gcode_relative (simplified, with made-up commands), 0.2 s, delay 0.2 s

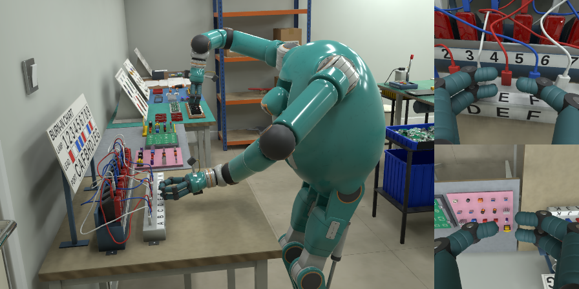R 429 -192 240, 18 1 -98, -1 100 1, 19, tips 0 -19 130, 12 18 131, -12 17 131. L 573 215 65, 99 9 -12, 9 -100 -2, 21, tips 0 20 129, 12 -18 131, -12 -18 131. Base. Camera 535 1513 587, -11 -95 -29, -99 13 -4

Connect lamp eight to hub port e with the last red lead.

T1 G91 G1 X0.0 Y0.0 Z0.0 A0.0 B0.0 C0.0 S19.5
T2 G91 G1 X-15.0 Y0.2 Z20.9 A-3.2 B2.0 C0.9 S20.5
